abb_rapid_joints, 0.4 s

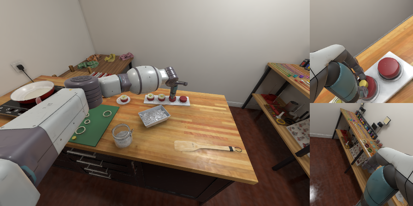R joints 125 102 -82 129 69 -102 65, 422 -585 1307, 0 0 -100, 69 -72 0, 119, tips 21 -14 152, 30 130 154, 6 130 155. L joints 90 23 -88 72 49 -59 55, 895 29 961, -1 0 -100, -100 7 1, 11, tips 21 -40 153, 30 -76 155, 6 -67 154. Torso joints 539. Base. Head 12 41. Camera 148 17 1525, 74 15 -66, 20 -98 0
T_ROB_R: MoveAbsJ [124.8,101.8,-81.9,129.1,69.0,-102.3,64.7], vmax, fine, tool0;
T_ROB_R: g_MoveTo 119.0;
T_ROB_R: Set_thumb [21.3,-13.6,151.9];
T_ROB_R: Set_index [29.9,129.6,153.6];
T_ROB_R: Set_middle [5.8,130.3,154.5];
T_ROB_L: MoveAbsJ [89.7,23.0,-88.1,71.6,49.4,-58.8,55.1], vmax, fine, tool0;
T_ROB_L: g_MoveTo 11.4;
T_ROB_L: Set_thumb [21.2,-39.9,153.1];
T_ROB_L: Set_index [30.0,-76.4,154.6];
T_ROB_L: Set_middle [6.0,-67.0,153.9];
Set_torso [539.4];
Set_base [0.0,0.0,0.0];
Set_head [11.6,41.2];

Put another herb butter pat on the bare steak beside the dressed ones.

T_ROB_R: Set_thumb [21.2,-13.5,151.9];
T_ROB_L: MoveAbsJ [89.5,22.9,-88.1,71.3,49.2,-58.5,55.1], vmax, fine, tool0;
T_ROB_L: g_MoveTo 0.0;
T_ROB_L: Set_thumb [22.0,-43.2,152.1];
T_ROB_L: Set_index [29.8,-73.1,153.7];
T_ROB_L: Set_middle [6.0,-67.0,153.7];
Set_base [0.0,0.1,0.0];
